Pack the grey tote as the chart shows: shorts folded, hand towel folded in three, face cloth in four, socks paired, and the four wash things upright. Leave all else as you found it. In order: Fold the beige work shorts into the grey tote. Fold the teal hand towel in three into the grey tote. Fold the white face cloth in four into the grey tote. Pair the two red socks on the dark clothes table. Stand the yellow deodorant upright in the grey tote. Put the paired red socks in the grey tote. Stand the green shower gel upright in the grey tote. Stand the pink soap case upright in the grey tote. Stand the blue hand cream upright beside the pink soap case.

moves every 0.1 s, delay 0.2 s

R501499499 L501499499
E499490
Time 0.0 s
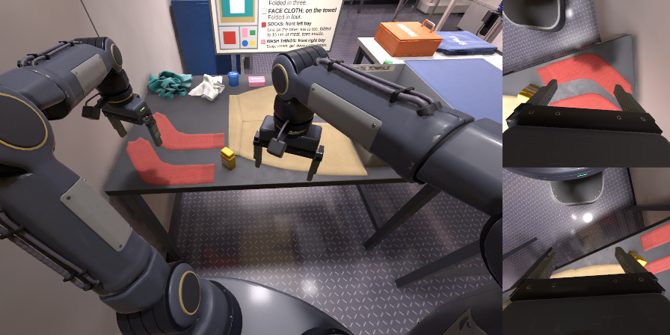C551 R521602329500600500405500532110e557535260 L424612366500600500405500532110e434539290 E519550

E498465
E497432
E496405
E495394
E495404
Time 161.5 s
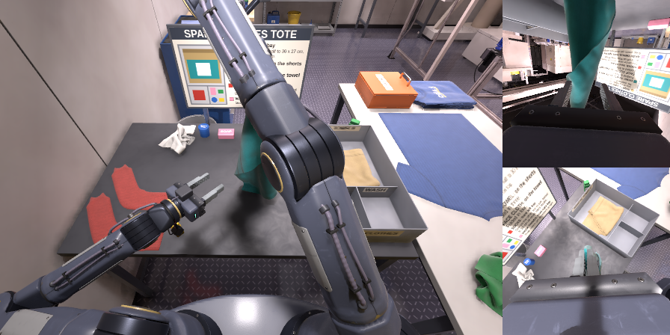C549 R510570384544582537564500423003e520557302 L476634352567511573426501567055e373643265 E500549

hold
hold
hold
hold
hold
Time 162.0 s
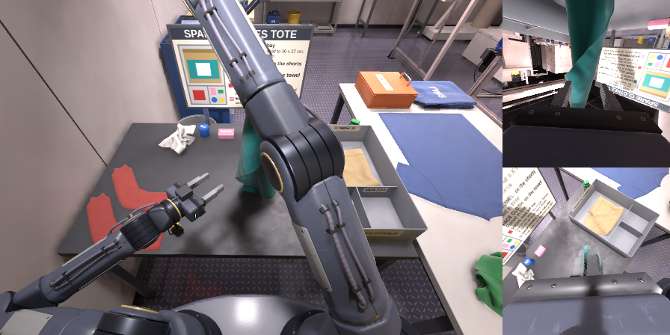C549 R510570384544582537564500423003e520557302 L476634352567511573426501567055e373643265 E500549

hold
hold
hold
hold
hold
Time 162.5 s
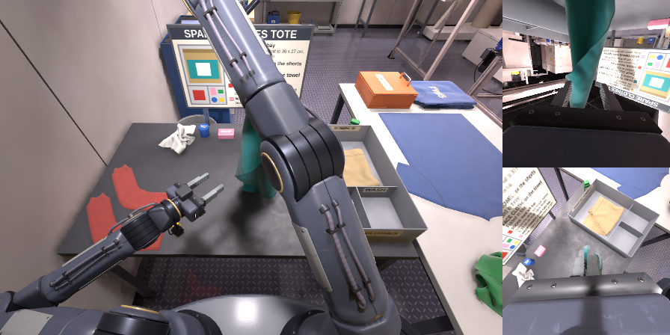C549 R510570384544582537564500423003e520557302 L476634352567511573426501567055e373643265 E500549

hold
hold
hold
hold
hold
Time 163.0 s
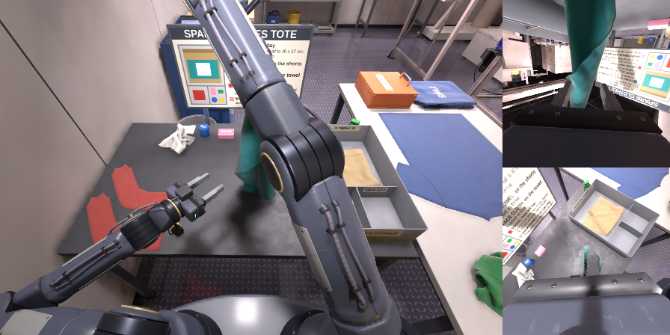C549 R510570384544582537564500423003e520557302 L476634352567511573426501567055e373643265 E500549

hold
hold
hold
hold
hold
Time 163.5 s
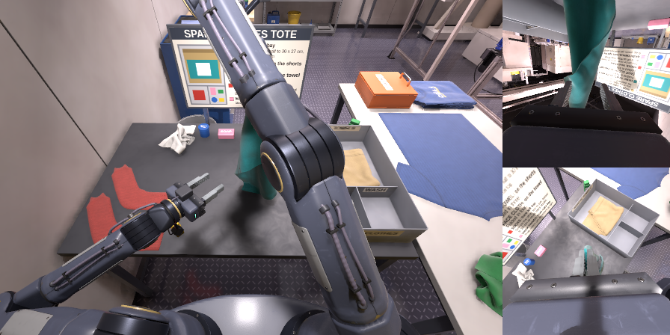C549 R510570384544582537564500423003e520557302 L476634352567511573426501567055e373643265 E500549

hold
hold
hold
hold
hold
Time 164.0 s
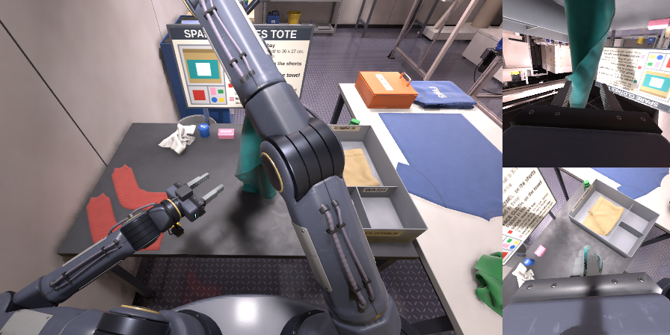C549 R510570384544582537564500423003e520557302 L476634352567511573426501567055e373643265 E500549

hold
hold
hold
hold
hold
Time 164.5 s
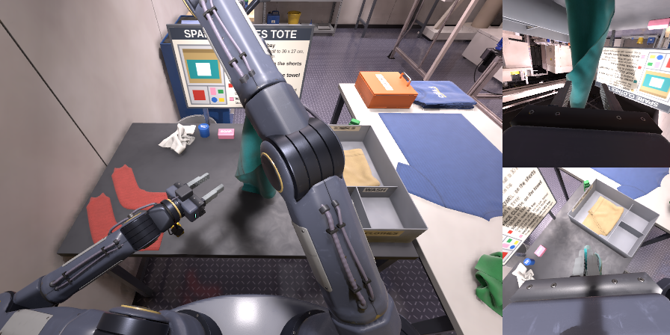C549 R510570384544582537564500423003e520557302 L476634352567511573426501567055e373643265 E500549

hold
hold
hold
hold
hold
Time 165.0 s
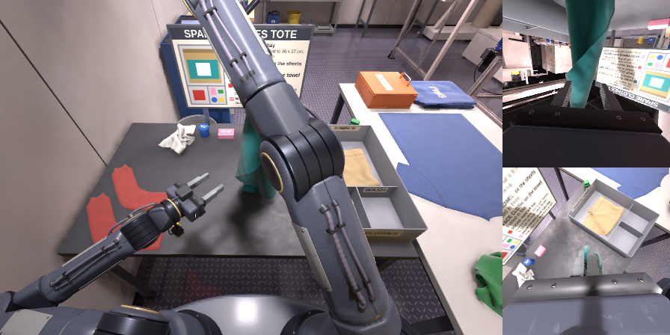C549 R510570384544582537564500423003e520557302 L476634352567511573426501567055e373643265 E500549

hold
hold
hold
hold
hold
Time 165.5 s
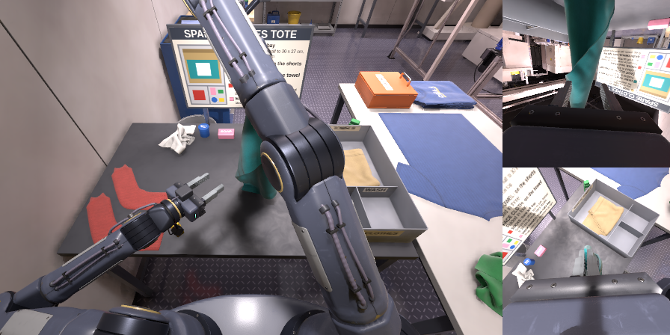C549 R510570384544582537564500423003e520557302 L476634352567511573426501567055e373643265 E500549

hold
hold
hold
hold
hold
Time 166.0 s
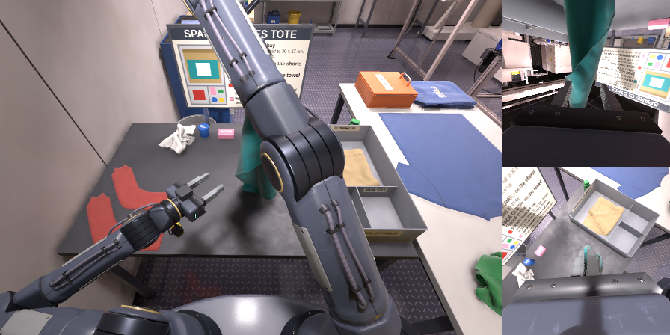C549 R510570384544582537564500423003e520557302 L476634352567511573426501567055e373643265 E500549

hold
hold
hold
hold
hold
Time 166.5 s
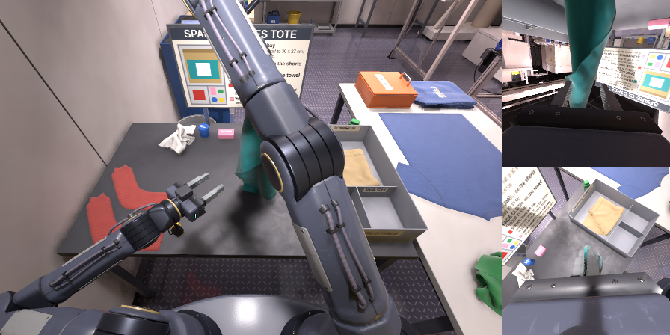C549 R510570384544582537564500423003e520557302 L476634352567511573426501567055e373643265 E500549

hold
hold
hold
hold
hold
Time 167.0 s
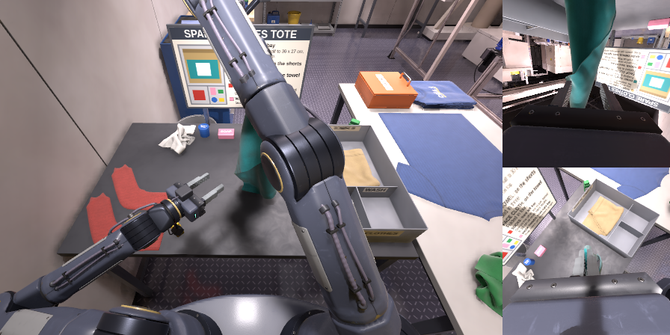C549 R510570384544582537564500423003e520557302 L476634352567511573426501567055e373643265 E500549

hold
hold
hold
hold
hold
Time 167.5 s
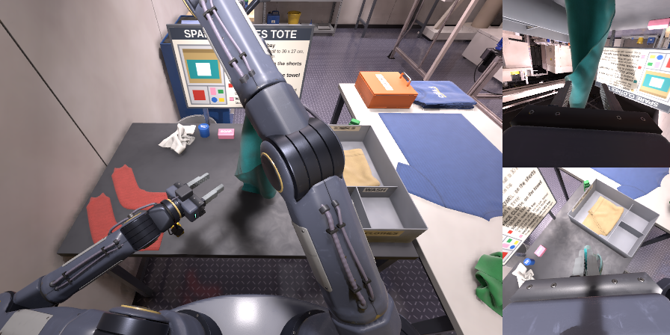C549 R510570384544582537564500423003e520557302 L476634352567511573426501567055e373643265 E500549

hold
hold
hold
hold
hold
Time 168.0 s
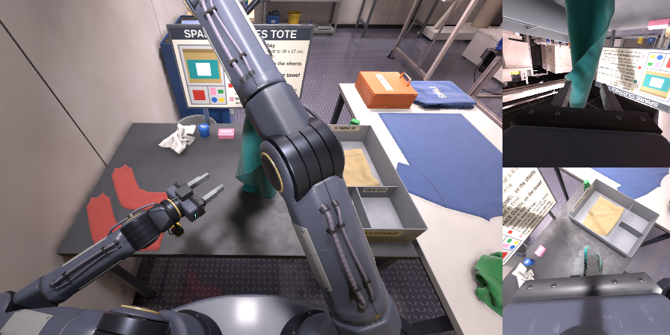C549 R510570384544582537564500423003e520557302 L476634352567511573426501567055e373643265 E500549

hold
hold
hold
hold
hold
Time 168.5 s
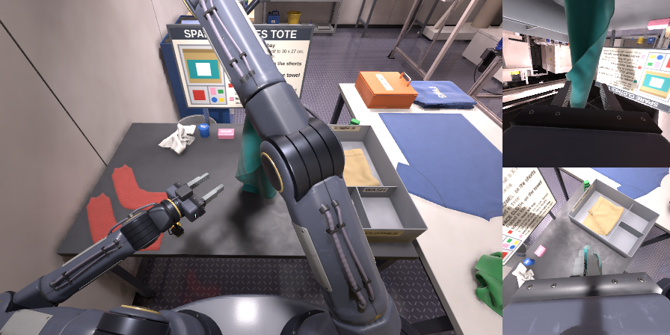C549 R510570384544582537564500423003e520557302 L476634352567511573426501567055e373643265 E500549

R501497495500503504500 L500497498499499501500
R502495492501507508500 L499494496499498502500
R502494491501509510500 L499492496498498502500
R502494491500508509500 L499492496498498502500
R502495491500508509500 L498493497498497502500
R503496492501509509500 L499493497499497502500
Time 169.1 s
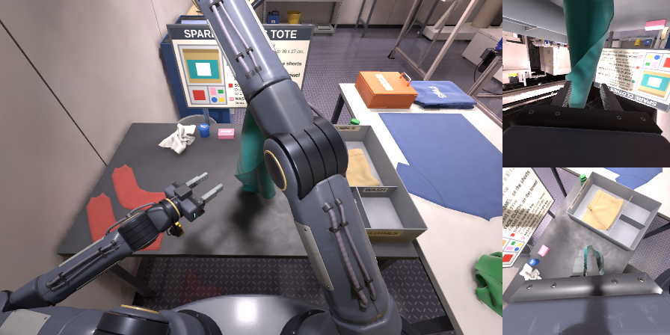C549 R510568382539585534557507418003e521557302 L475632351565513574425501566055e373641266 E500549

R502495492501509510500 L500493496499498502500
R502494492501509510500 L499493497498498502500
R502495493501508510500 L499493497498498502500
R502495494501508510500 L500493497498497502500
R502496495501508510500 L500493497498497502500
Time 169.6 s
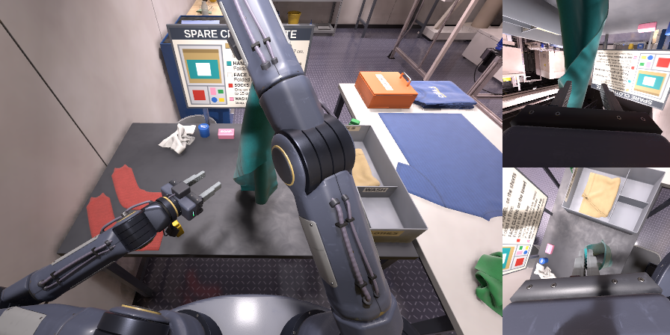C549 R510566378529591530542516411003e524556304 L474629350561518577422501562055e372636267 E500549

R502496496501509510500 L500493498498498502500
R501497496501509509500 L500494498499498502500
R501496497501509509500 L501494499499497502500
R501497498501509509500 L501493499498497501500
R502497498501510508500 L501493499498496501500
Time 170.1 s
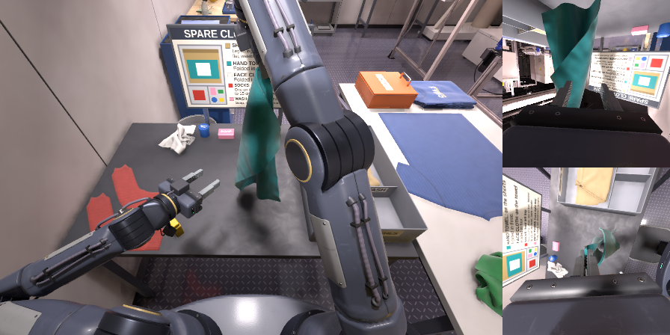C549 R511564377517595528524524406003e528553302 L473625349557523579419500559055e371631270 E500549

R502497498501510507500 L501494499498496501500
R502497499501510507500 L501494499498496501500
R502498499501511508500 L501494499497495502500
R501498499501511508500 L501494499498495502500
R501498499501510507500 L501494499498496501500
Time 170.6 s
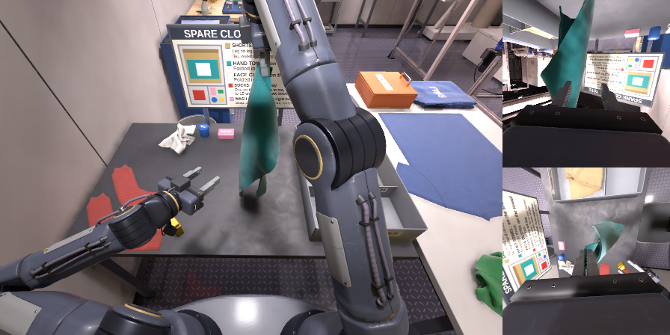C549 R511562377508596527502527404003e531552303 L473622349551527581415501553055e372626276 E500549

R501497499501510507500 L501494499498496501500
R501497499500511508500 L501495499498496502500
R502498499500511508500 L502495499498496502500
R502499500501510507500 L501494499498495501500
R501498499501510507500 L501494499498495501500
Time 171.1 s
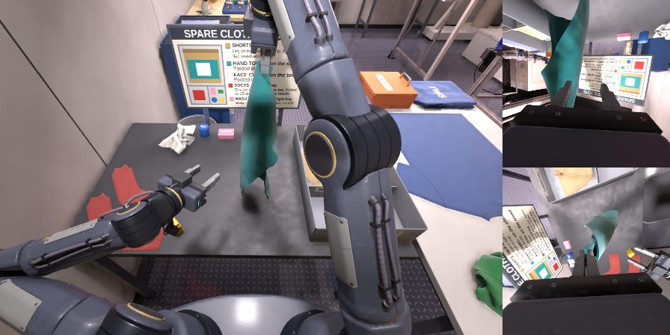C549 R511561377500596528479527406003e534551302 L473620349544532584411500546055e374619282 E500549

R501498499501511507500 L501495499497496501500
R502498500501511507500 L501494499497496502500
R502498500501510507500 L502494499498496501500
R501498500501510507500 L502494499499496501497
R501498500501511507500 L502494500498496501500
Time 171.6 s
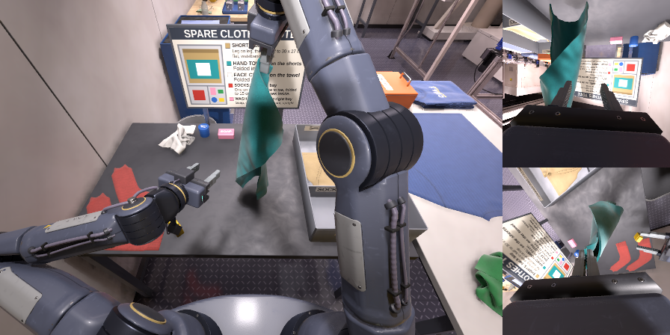C549 R511561378493595530458524413003e538548299 L473617349536537586408500539055e376610288 E500549

R501498500501511507500 L501494500498496501500
R501498500501511507500 L502495499498496500500
R500498500501510507500 L502494500498496501495
R500498501501510507500 L503494501498496501500
R500498501502510507500 L503494501499496501500
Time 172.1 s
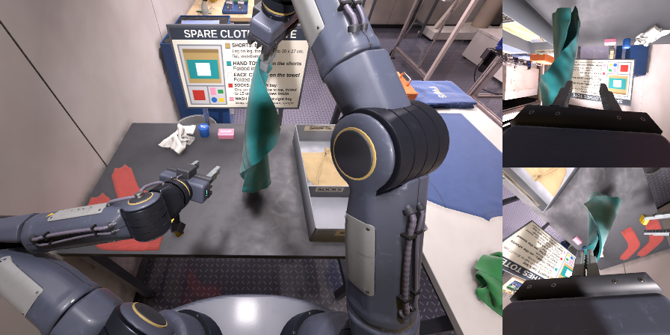C549 R511560379487594533439519423003e541545295 L473615349529541587405500532052e380603293 E500549

R500498501502511506500 L503495500498496500500
R500498501501511506500 L503494500498496500500
R500499502501511507500 L503494501498496501500
R500499502501510507500 L503494502498496501496
R500498502501510507500 L504494501498496501500
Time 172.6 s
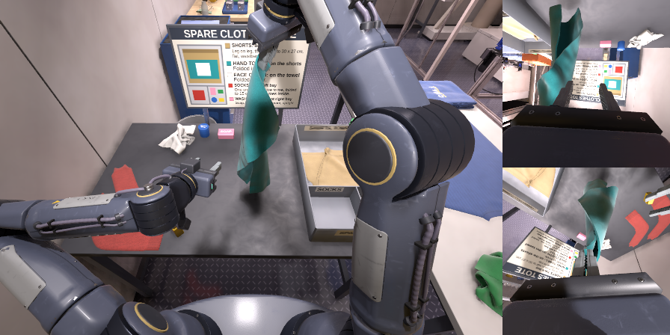C549 R510560380483591538423512437003e543543292 L474612350522544587403501524050e384595297 E500549

R500498501501510506500 L503495501499496501500
R501499500501506504500 L502497500
L501498499500499500500
hold
L501499499
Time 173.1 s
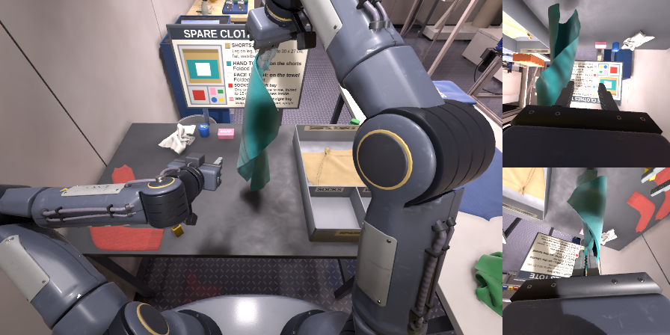C549 R509560381480588542413504451003e545541289 L475610352516547587402499518046e389589300 E500549

hold
L501499499
hold
hold
hold
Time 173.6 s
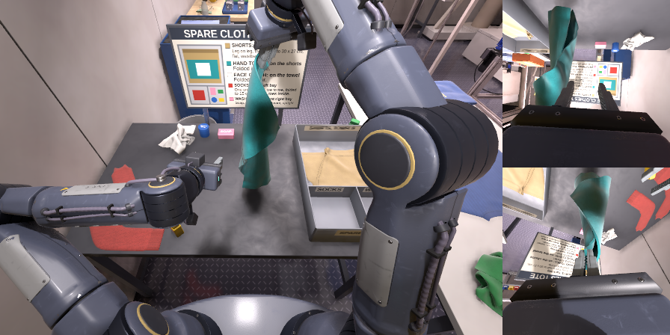C549 R509560381480588543413504451003e545541289 L475609352515547587402500518046e389589301 E500549

hold
hold
hold
hold
hold
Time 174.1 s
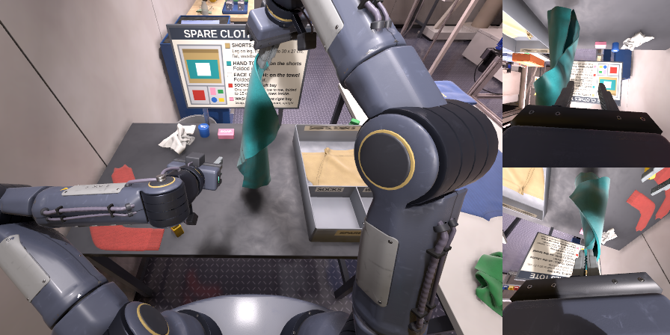C549 R509560381480588543413504451003e545541289 L475609352515547587402500518046e389589301 E500549

hold
hold
hold
hold
hold
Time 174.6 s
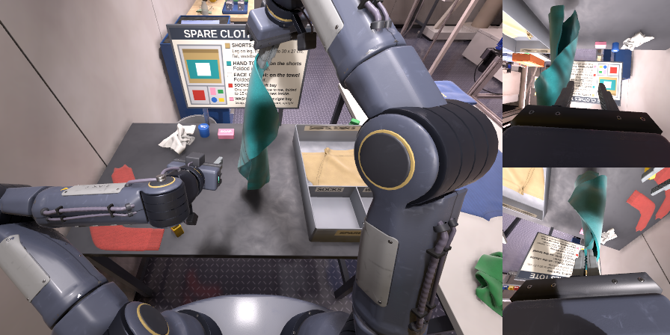C549 R509560381480588543413504451003e545541289 L475609352515547587402500518046e389589301 E500549

hold
hold
hold
hold
hold
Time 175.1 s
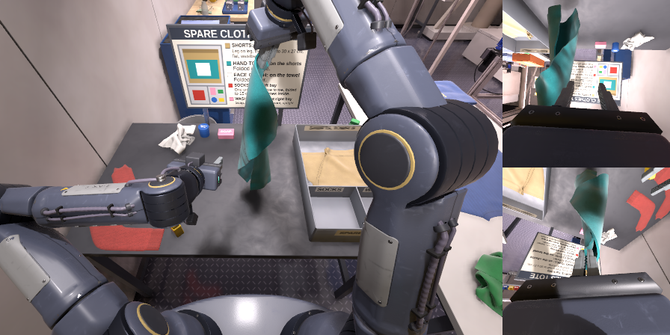C549 R509560381480588543413504451003e545541289 L475609352515547587402500518046e389589301 E500549

hold
hold
hold
hold
hold
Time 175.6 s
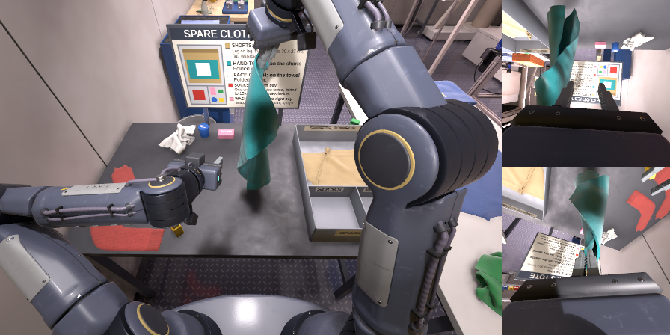C549 R509560381480588543413504451003e545541289 L475609352515547587402500518046e389589301 E500549

hold
hold
hold
hold
hold
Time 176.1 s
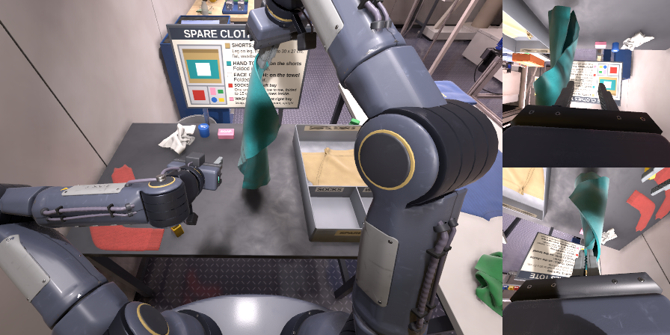C549 R509560381480588543413504451003e545541289 L475609352515547587402500518046e389589301 E500549

hold
hold
hold
hold
hold
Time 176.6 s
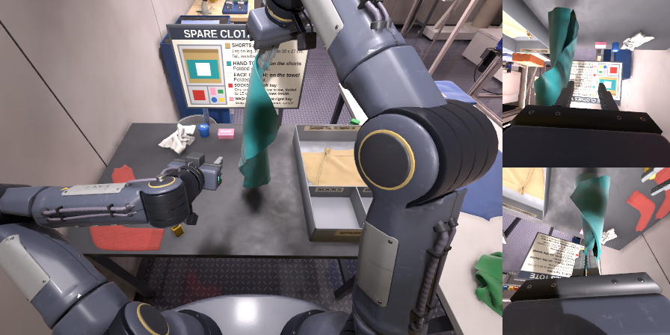C549 R509560381480588543413504451003e545541289 L475609352515547587402500518046e389589301 E500549

hold
hold
hold
hold
hold
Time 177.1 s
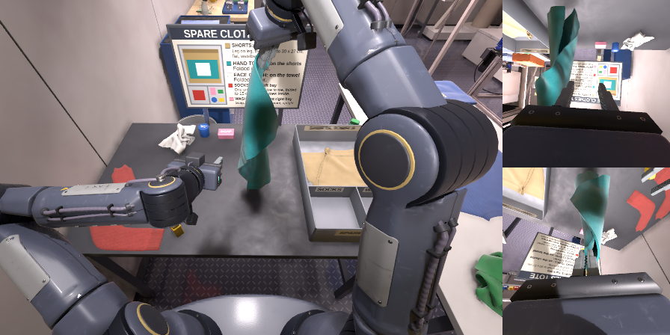C549 R509560381480588543413504451003e545541289 L475609352515547587402500518046e389589301 E500549

hold
hold
hold
hold
hold
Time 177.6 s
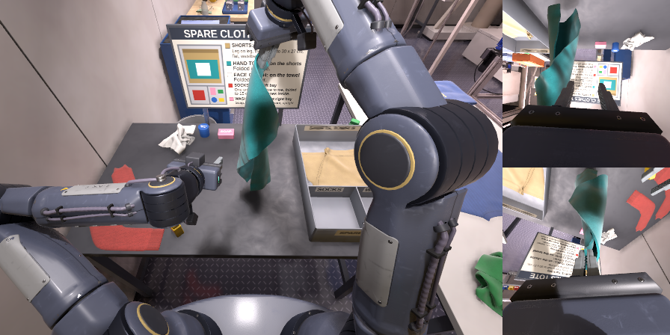C549 R509560381480588543413504451003e545541289 L475609352515547587402500518046e389589301 E500549

hold
hold
hold
hold
hold
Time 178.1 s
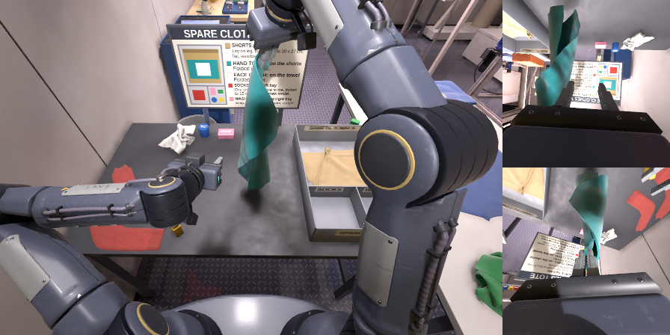C549 R509560381480588543413504451003e545541289 L475609352515547587402500518046e389589301 E500549

hold
hold
hold
hold
hold
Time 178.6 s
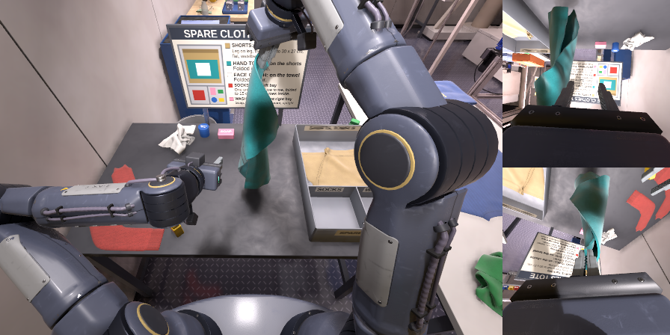C549 R509560381480588543413504451003e545541289 L475609352515547587402500518046e389589301 E500549

hold
hold
hold
R501500495500496500500 L498500504501505500500
R501501491500492500500 L494501509502509499500
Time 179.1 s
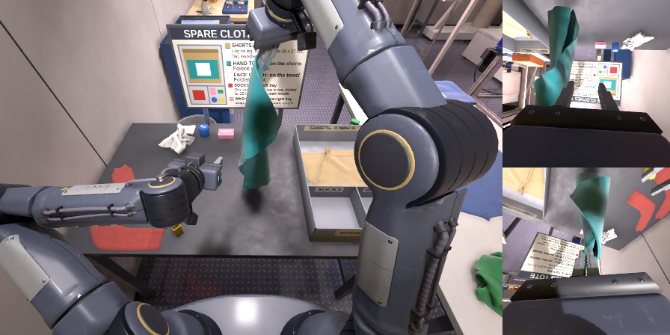C549 R509560381480588543413504451003e545541289 L475609352515547587402500518046e389589301 E500549

R501501490500491500500 L492501510502510498500
R501501490500490500500 L493501509502510499500
R502502490500490500500 L494501510503510499500
R502502490500490501500 L494501510503510499500
R501501490500490501500 L495501509503510499500
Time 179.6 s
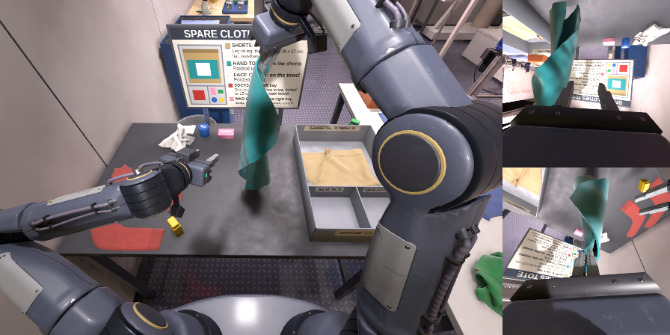C549 R510561378474588539421504438003e548539287 L472610357530544585406500533046e381600294 E500549

R502501490500490500500 L496501508503510499500
R501502490500490500500 L496501508502510499500
R501501491500490500500 L496501508502509499500e495520491
R502501491500490500500 L497501508503510498500
R502502491500490500500 L498501508503510498500
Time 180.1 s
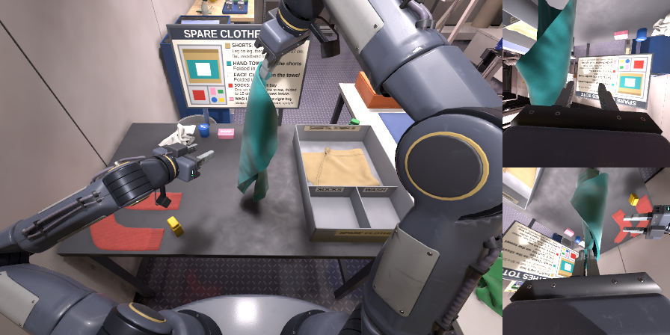C549 R510562373467588534434504425003e553538284 L469611362546539580413500550046e375612286 E500549

R502502490500490500500 L499501508503510499500
R502501490500490500500 L500500507502510499500
R502502491500490500500 L500500507502510498500
R502503491500490500500 L501501507502510498500
R501502490500490501500 L502501507502510498500
